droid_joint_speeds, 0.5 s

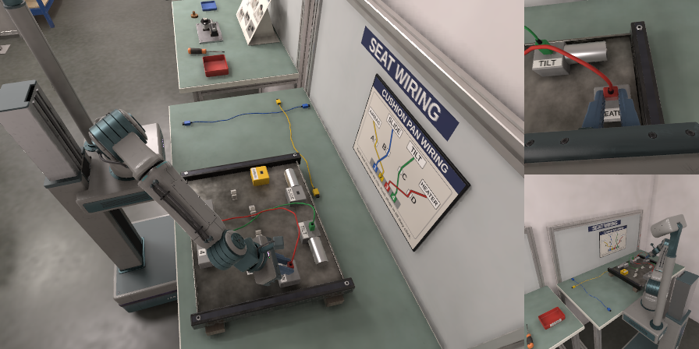R joints 75 49 19 76 35 41 -86, 479 -564 122, 67 -4 -74, -6 -100 0, 18. Torso joints 522. Base. Camera 324 -874 918, 17 62 -77, 96 -27 0

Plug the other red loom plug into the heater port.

[-0.01, 0.05, 0.00, -0.01, -0.01, -0.03, -0.01, 1.00, 0.000, 0.000, 0.000, 0.000]
